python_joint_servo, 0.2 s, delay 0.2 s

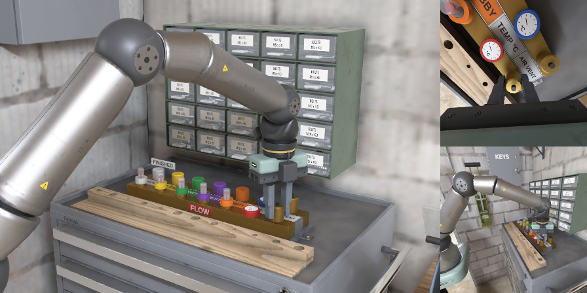R joints 26 37 11 80 -8 64 -73, 605 -190 52, 0 0 -100, 86 -51 0, 27. Torso joints 537. Camera -329 -656 493, 81 52 -28, 54 -84 0
arm.servo_j([0.450, 0.646, 0.199, 1.392, -0.137, 1.117, -1.267])
arm.gripper.move(0.027)
torso.move(0.537)

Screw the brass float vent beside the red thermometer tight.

arm.servo_j([0.324, 0.635, 0.002, 1.398, -0.006, 1.103, -0.473])
arm.gripper.move(0.023)
